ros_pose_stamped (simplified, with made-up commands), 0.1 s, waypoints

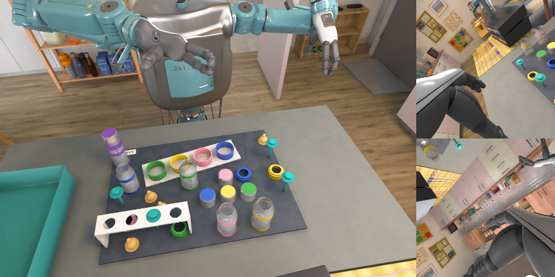R 644 -95 494, 100 3 7, -1 97 -23, 96, tips 15 -12 123, 21 106 124, 4 106 125. L 445 355 313, 0 0 -100, -100 0 0, 96, tips 15 12 123, 21 -106 124, 4 -106 125. Base. Camera 1061 -136 734, -68 14 -72, 25 97 -5
right_pose: {position: {x: 0.6438, y: -0.0953, z: 0.4937}, orientation: {x: -0.088, y: 0.677, z: -0.076, w: 0.727}}
right_gripper: {position: 0.0960}
right_thumb: {thumb_x: 0.0151, thumb_y: -0.0120, thumb_z: 0.1231}
right_index: {index_x: 0.0212, index_y: 0.1057, index_z: 0.1242}
right_middle: {middle_x: 0.0041, middle_y: 0.1063, middle_z: 0.1253}
left_pose: {position: {x: 0.4449, y: 0.3546, z: 0.3129}, orientation: {x: -0.707, y: 0.707, z: -0.001, w: 0.000}}
left_gripper: {position: 0.0960}
left_thumb: {thumb_x: 0.0152, thumb_y: 0.0120, thumb_z: 0.1231}
left_index: {index_x: 0.0212, index_y: -0.1057, index_z: 0.1242}
left_middle: {middle_x: 0.0041, middle_y: -0.1062, middle_z: 0.1253}
base: {forward: 0.0000, left: 0.0000, turn_left: 0.000}

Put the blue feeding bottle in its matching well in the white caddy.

right_pose: {position: {x: 0.6258, y: -0.2382, z: 0.3561}, orientation: {x: 0.245, y: 0.887, z: -0.096, w: 0.380}}
right_thumb: {thumb_x: 0.0150, thumb_y: -0.0120, thumb_z: 0.1231}
left_pose: {position: {x: 0.4450, y: 0.3545, z: 0.3131}, orientation: {x: -0.707, y: 0.707, z: 0.000, w: 0.000}}
base: {forward: 0.0000, left: -0.0003, turn_left: 0.000}
